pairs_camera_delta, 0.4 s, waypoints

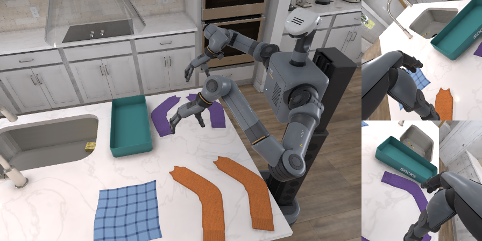R 94 -228 1226, 5 75 66, -100 4 3, 96, tips 17 -13 122, 29 106 123, 6 107 125, -18 107 121. L 30 19 926, 5 75 66, 100 -4 -3, 96, tips 17 13 122, 29 -106 123, 6 -107 125, -18 -107 121. Base. Camera 899, -5 -75 -66

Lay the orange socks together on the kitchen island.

R: position x=+0 y=-1 z=+1 rotation rx=-0.1 ry=+0.0 rz=+0.1 | L: position x=+0 y=-1 z=+1 rotation rx=-0.1 ry=+0.0 rz=+0.0 | base forward=+13 left=+1 turn_left=+8.9
